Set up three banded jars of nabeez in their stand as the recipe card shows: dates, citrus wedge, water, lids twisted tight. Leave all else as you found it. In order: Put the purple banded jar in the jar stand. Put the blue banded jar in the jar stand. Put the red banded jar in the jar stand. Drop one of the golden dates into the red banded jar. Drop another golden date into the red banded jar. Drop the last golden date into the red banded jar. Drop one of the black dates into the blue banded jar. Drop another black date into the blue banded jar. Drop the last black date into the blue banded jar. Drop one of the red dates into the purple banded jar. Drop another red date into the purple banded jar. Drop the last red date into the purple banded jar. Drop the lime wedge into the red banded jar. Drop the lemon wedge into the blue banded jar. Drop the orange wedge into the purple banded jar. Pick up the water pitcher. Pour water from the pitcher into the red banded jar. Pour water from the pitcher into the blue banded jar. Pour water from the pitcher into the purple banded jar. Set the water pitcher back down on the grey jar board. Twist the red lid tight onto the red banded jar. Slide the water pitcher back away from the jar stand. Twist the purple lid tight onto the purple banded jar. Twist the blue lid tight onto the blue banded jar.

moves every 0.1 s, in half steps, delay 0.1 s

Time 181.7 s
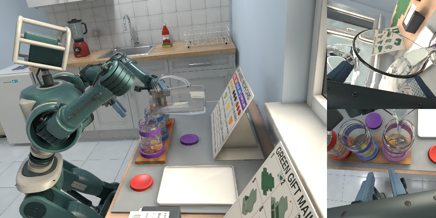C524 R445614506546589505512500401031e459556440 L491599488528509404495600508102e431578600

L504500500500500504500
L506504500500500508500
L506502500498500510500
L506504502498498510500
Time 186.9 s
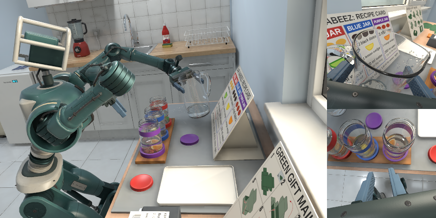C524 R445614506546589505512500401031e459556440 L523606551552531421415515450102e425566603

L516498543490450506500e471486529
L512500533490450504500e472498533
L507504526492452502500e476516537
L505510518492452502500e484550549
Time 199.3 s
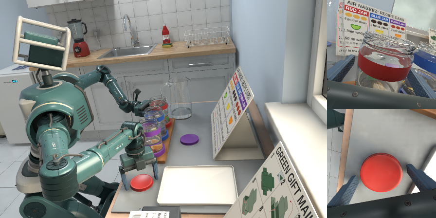C524 R460659447499600500592501538104e425597381 L482634553588501453453500412110e395600635

R500498500500500498460 L498500500500500500460
R500500500500500500460 L498500500500500500460
R500500500500500500460 L500500500500500500460
R500500500500500500460 L500500500500500500460
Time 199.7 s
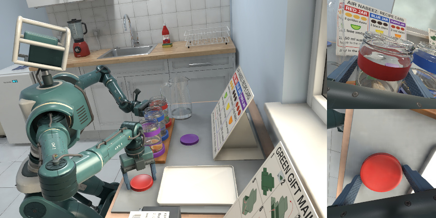C524 R460659447499600500592500538086e425597381 L481633553588501453453500412092e395600635

R500500500500500500490 L500500500500500500460
R500500500500500500490 L500500500500500500490
R500500500500500500490 L500500500500500500490
L500500500500500500490
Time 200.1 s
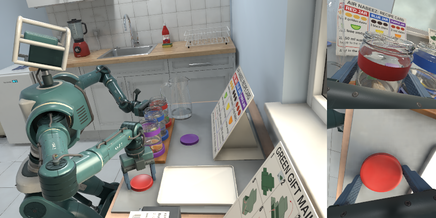C524 R460659447500600500592500538085e425597381 L481633553588501453453500412088e395600635

hold
hold
hold
hold
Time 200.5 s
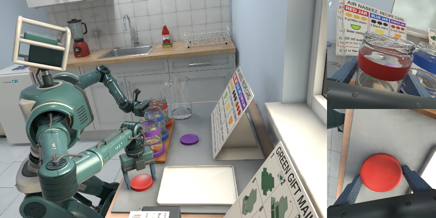C524 R460659447500600500592500538085e425597381 L481633553588501453453500412088e395600635

R500488506
R503472514
R505446524
R506424532
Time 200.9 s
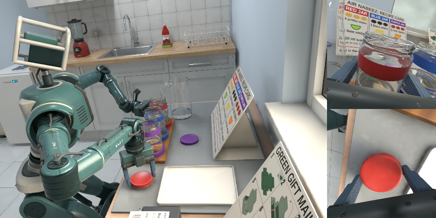C524 R461653449500600500592500538085e427597382 L481633553588501453453500412088e395600635

R506408540
R506402544e549470528
R506400544e550458534
R506402546
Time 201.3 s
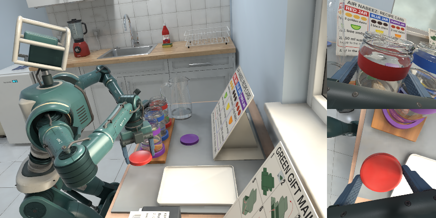C524 R462636457500600500592500538085e435593386 L481633553588501453453500412088e395600635

R509406554
R511414564
R512428578502492498500
R514444589504484498500
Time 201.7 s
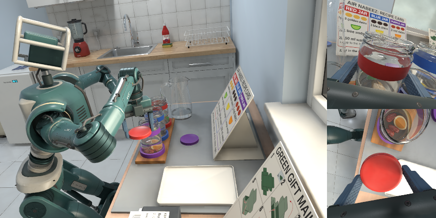C524 R464616469500600500592500539085e447583397 L481633553588501453453500412088e395600635

R517464601504480498500
R517480607504476496500e550470590
R517490609504476496500e543472592
R517494609504476496500e537480592
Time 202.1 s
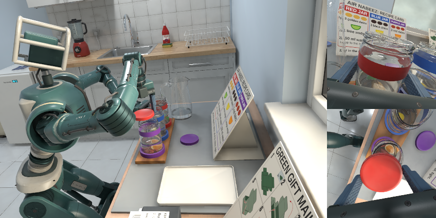C524 R467609490502600502585497553085e459576415 L481633553588501453453500412088e395600635

R519498609506476496500e531486595
R517498609506476496500
R517498609504478496500
R518498611504478496500
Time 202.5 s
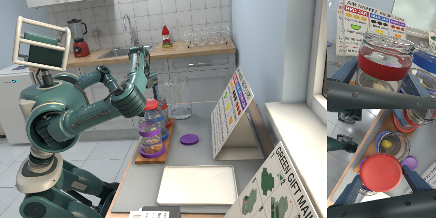C524 R471608513503600505575494566085e465572435 L481633553588501453453500412088e395600635

R519498609504476496500
R519496609506476494500e499496596
R519496609506476494500e491492597
R519500605504478496500e485496595
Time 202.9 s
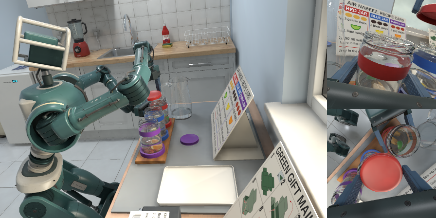C524 R475608536505600508562490578085e467571457 L481633553588501453453500412088e395600635

R516516587504478496500
R513532565504480496500
R510540536504484496500
R505538514504488498500
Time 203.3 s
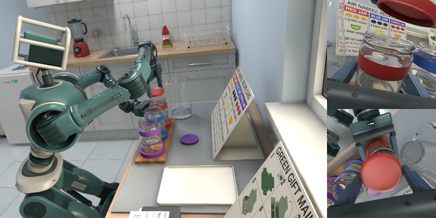C524 R478612553506599511549487586085e465572474 L481633553588501453453500412088e395600635

R502524502
hold
hold
hold
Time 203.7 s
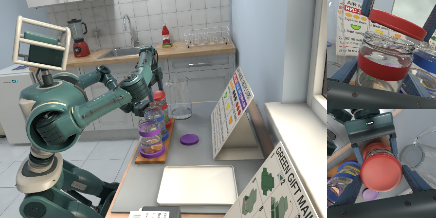C524 R478616554506599513546486588085e465576474 L481633553588501453453500412088e395600635

R500508500
R500514502498500498500
R502512504
R502506508
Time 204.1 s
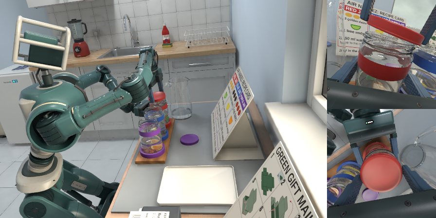C524 R478618554507599512546486588085e466576474 L481633553588501453453500412088e395600635

R502504506496500502500
R502504504492500504500
R500506502488500507500
R500508500488500507500
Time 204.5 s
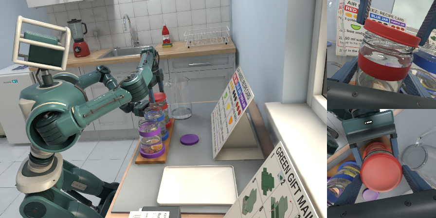C524 R478618555504600508546491588085e465577477 L481633553588501453453500412088e395600635

R500510500488500507500 L500500500
R500508498490500504500
hold
hold
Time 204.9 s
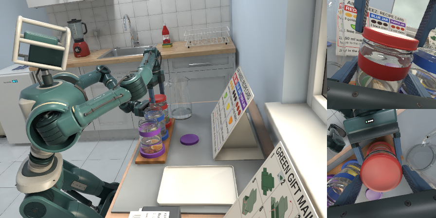C524 R478620555500600500546500589085e463577482 L481633553588501453453500412088e395600635

R500500500
hold
R500500500500504500500
R500504498500524500500
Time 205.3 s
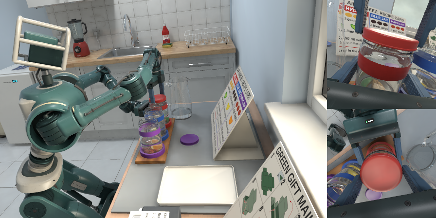C524 R478620555500600500546500589085e463578483 L481633553588501453453500412088e395600635

R500506498500548500500
R500508498500572500500
R500510498500588500500
R500508498500596500500
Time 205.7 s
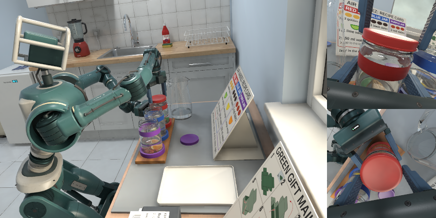C524 R478621555500600500576500564085e463578483 L481633553588501453453500412088e395600635

R500508498500598500500
R500508500500598500500
R500506500500598498500
R500506500502596498500
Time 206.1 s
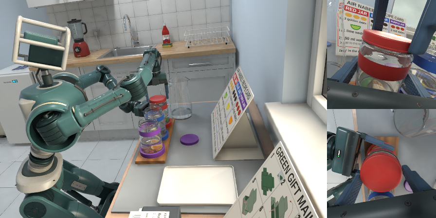C524 R478621555500600499600500500085e463578483 L481633553588501453453500412088e395600635

R500506500502590498500
R500506500500586498500
R500504500500574500500
R500504500500562500500
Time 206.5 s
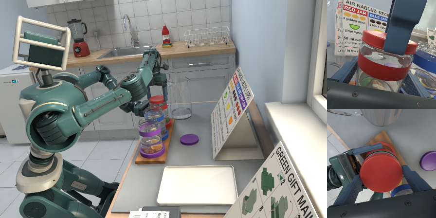C524 R478621555500600500583500444085e463578482 L481633553587501451451500413088e394600635

R502506500500552500500
R500506500500542500500
R502504500500526500500
hold
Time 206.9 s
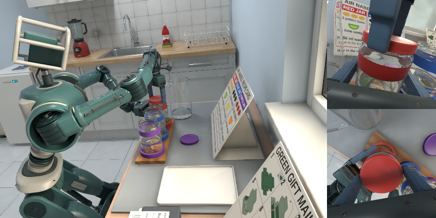C524 R478622555500600500563500422086e463578482 L481633552587501451451500413088e394600635

hold
R500502500498504500519 L502500504500496500522
hold
R500502500 L500500502
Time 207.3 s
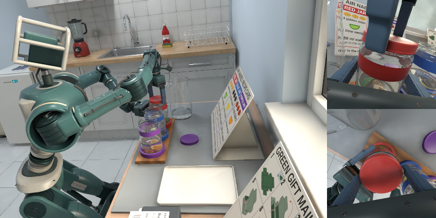C524 R478622555500600499561499421095e463578482 L482633553588501452452500412094e395600635

hold
hold
hold
R500498500
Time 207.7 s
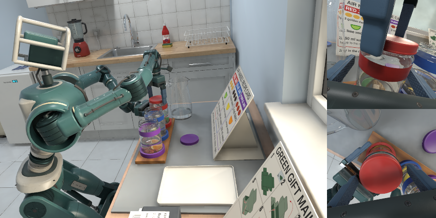C524 R478622555500600499561499421104e463578483 L482633553588501453453500412110e395600635

R500484498
R500466496500498500500
R497446478502488500500
R496432456502478500500
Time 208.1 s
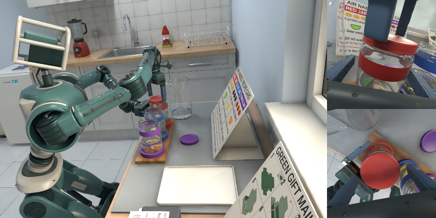C524 R478618554500600499562500421104e463577483 L481633553588501453453500412110e395600635

R496440428504466498500e516470427 L498488500
R496458410504456496500e521482403 L498470500500502498500
R495478402508440494500e522498387 L496444500500506500500
R495490406511428489500 L494422502502510502500
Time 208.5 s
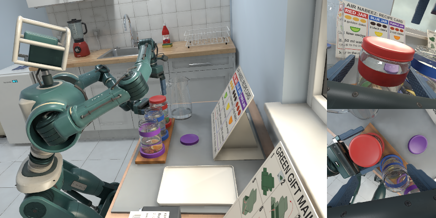C524 R477606539502600503581500441104e466572468 L481629553588501452452500412110e394599636

R496496424517418483500 L494416500504518506500
R499498444519412475500 L496422498506528510500
R502498462520412469500 L500430500513534515500
R503496474520412463500 L504436504519538521500
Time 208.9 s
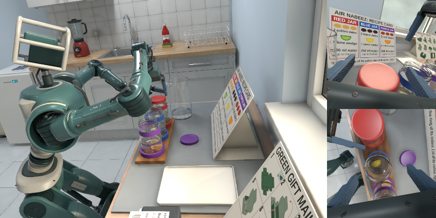C524 R476606524511597520599490497104e468576445 L480613553579508439439500421110e386591638

R503496480518414457500e490530424 L508442508525538525500
R503496482516416451500 L511450513531538528500e526476491
R503494484515420447500 L517456521538528534500
R503494488513424441500 L528468533546512540500
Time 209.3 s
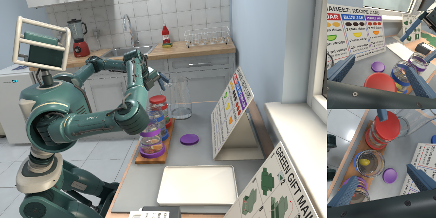C524 R477604520522588543575457550104e467583429 L482600555556534425420501440110e386586637

R502494490511428435500 L534478538552498539500
R502492490509430431500 L536488544552490539500
R504490492506436428500 L538496548550484542500
R504492492504440424500 L541500550548480542500e564424423
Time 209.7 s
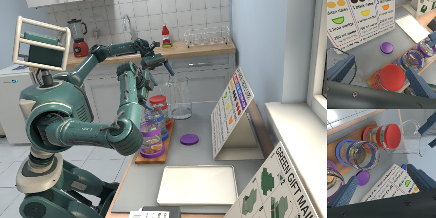C524 R477603517532570563515430570104e462591415 L489596564542572445421499438110e397569629

R502492494502446420500 L541506550546474542500
R502490494502452416500 L541512550542470542500
R502490494502458414500 L540518548538470540500
R502490494500464418500e458516452 L538522544532470536500
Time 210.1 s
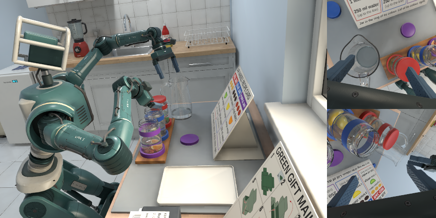C524 R477601516541547579448441562104e454598403 L497596574524595478435499424110e411556611

R500492496499474432500 L534522536524472531500
R500494498500484452500 L528522531519476527500
R500498500499492472500 L521518523515482521500
R500498498499496484500 L515512513511486513500
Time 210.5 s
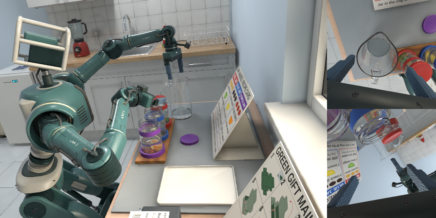C524 R477599515543528586419471551104e447601396 L504600581504600497451500413110e427559593

R500498500 L508506508504492506500
L502502504
hold
hold
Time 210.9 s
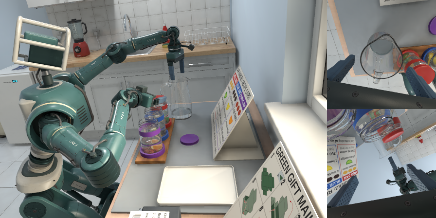C524 R477599515544527586417475550104e446602395 L505601582500600500455500411110e432563586

hold
L500500502 B500500499
L496500506 B500500497
L494500508500498500500 B500501495
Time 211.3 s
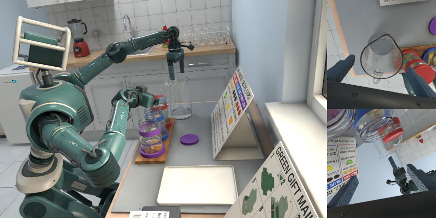C524 R478599515544527586417475550104e446602395 L505601582500600500455500411110e432563586

L493500512500496500500 B500501493
L489500517500496500500 B500501491
L487500521500496500500 B500501488
L485500523500494500500 B500502486
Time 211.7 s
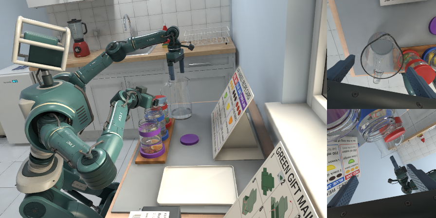C524 R478599513546527585418475552104e444602394 L505601583500600500455500411110e432562588

L483500527500494502500 B500502484
L481500529500492500500 B500502483
L480500531500492500500 B501502481
L476500533500492500500 B501503480
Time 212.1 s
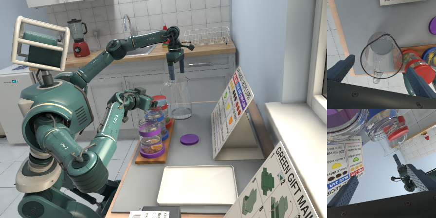C524 R478599508550527583421475556104e439602391 L505601582500600500455500411110e432560592

L476500537500492500500 B500503479
L476500537500492500500 B500503478
L474500539500490500500 B500502476
L474500539500490500500e472486533 B500503476
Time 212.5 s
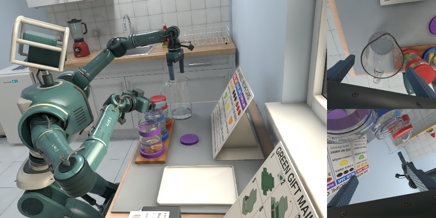C524 R478599503555527579424475561104e432602388 L505601583500600500455500411110e432558597

L472500541500490500500 B500503476
L472498539500490500500 B501503475
L474500541500490502500 B501503475
L474500539500490502500 B500503476
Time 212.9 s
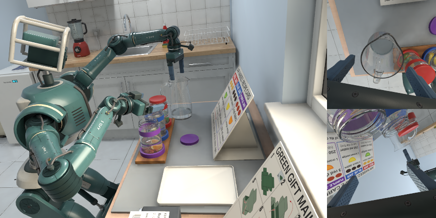C524 R477599496560527575429475566104e423602385 L505601583500600500455500411110e433556602

L472500539500490500500 B500503476
L474498537500492500500 B500503477
L476500535500492500500 B501502477
L478502535500492500500 B500502479
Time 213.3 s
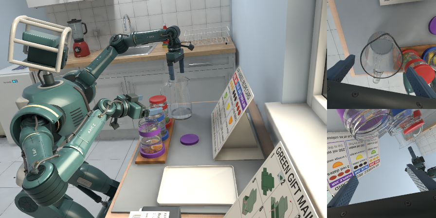C524 R476599490565527571434475571104e414602383 L505601583500600500455500411110e434555606

L478500533500492500500 B500502480
L480500531500492500500 B500503482
L481500529500492500500 B501502483
L485500525500494500500 B500502485
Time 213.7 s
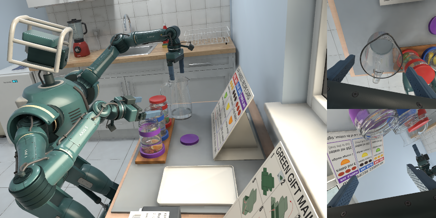C524 R475599484569527567438475574104e407602381 L505601583500600500455500411110e435556609

L487498521500496500500 B500501487
L487500517500496502500 B500501489
L491502514500496502500 B500501491
L495500512 B500501493
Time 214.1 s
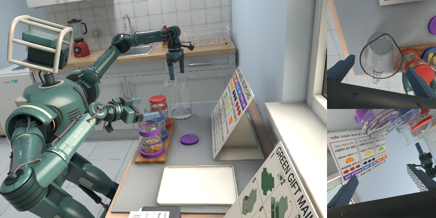C524 R474599481572527564441475577104e402602380 L505601582500600500455500411110e436556611

L494498508500498500500 B500501495
L496500504
hold
hold
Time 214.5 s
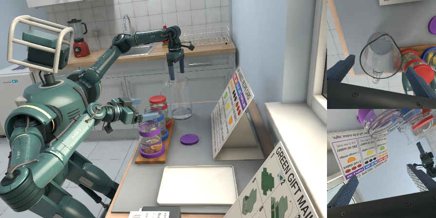C524 R474599480573527563442475577104e400602380 L505601583500600500455500411110e437556611

hold
L500514500e502512508
L502530502500498500500e505526516
L502548502e507538522
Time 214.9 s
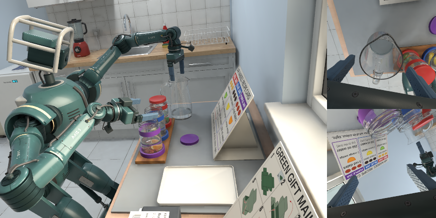C524 R474599480573527563442475577104e400601380 L505603583500600500455500411110e437557612

L500554502e507538522
L500558500
L500558500
L500548500
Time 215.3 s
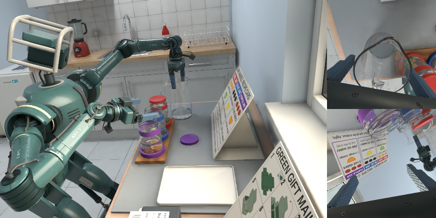C524 R474599480573527563442475577104e400601380 L505615583500600500456500410110e438564616

L500534500
L500518500
L500506500
hold
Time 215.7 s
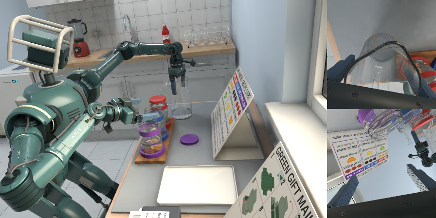C524 R474599480573527563442475577104e400601380 L505621583500600500456500410110e439567617

L500498500500500498460
L500498500500500498460
L500500500500500500460
L500500502500500500490
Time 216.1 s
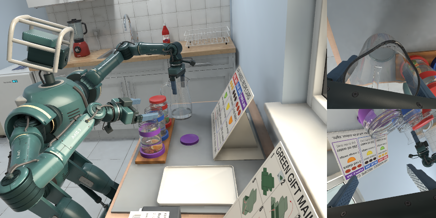C524 R474599480573527563442475577104e400601380 L505621583500600500456500410101e438567618

L500500502500500500490
L500500502500500500490
hold
hold
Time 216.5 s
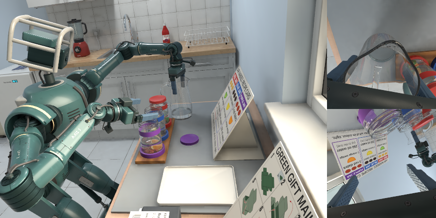C524 R474599480573527563442475577104e400601380 L505621583500600500456500410101e438567618

hold
hold
L504492498500504500500
L508484496500512502500
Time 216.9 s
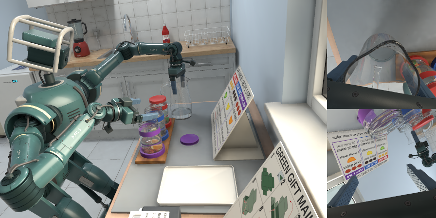C524 R474599480573527563442475577104e400601380 L505621583500600500456500410101e438567618

L513478485500524500500
L517476475500534498500
L522476469500546500500
L528482465502556500500
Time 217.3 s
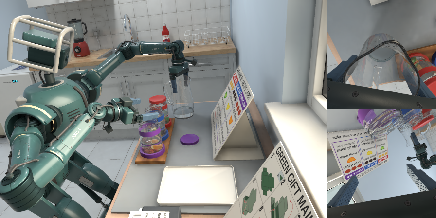C524 R474599480573527563442475577104e400601380 L509618580500600500439500421101e441567615

L530488460500560500500
L530492460500562500500
L530494460500564500500
L530494460502564500500
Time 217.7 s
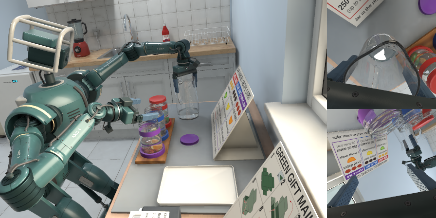C524 R474599480573527563442475577104e400601380 L515617572499600500410500455101e447567607

L528494463500560500500
L526496465500556500500
L523502471500548498500
L517508477502538498500
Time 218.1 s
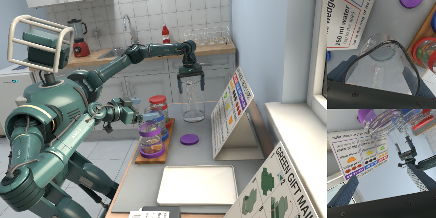C524 R474599480573527563442475577104e400601380 L521618564499600500400499497101e453570598

L509510488502522500500
L506510494500510500500
L502504496500504500500
L500500498
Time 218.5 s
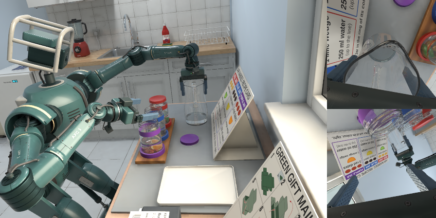C524 R474599480573527563442475577104e400601380 L523621561500600500401500512101e456572594

hold
hold
L500494500
hold
